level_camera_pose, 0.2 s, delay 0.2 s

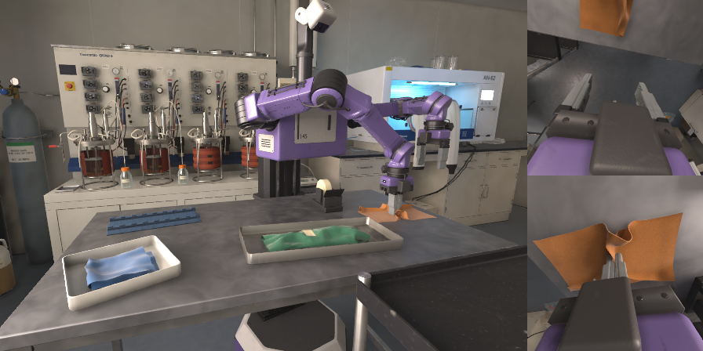R 446 317 935, 0 100 0, -97 0 -23, 3. L 606 168 1028, 1 100 0, -29 0 96, 80. Base. Camera 330, 0 20 98, 100 0 0
R612579484500600500403500477003 L651542507501600500471500596080 B500500500

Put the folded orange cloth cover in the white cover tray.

R612579484500600500403500477007 L652542507
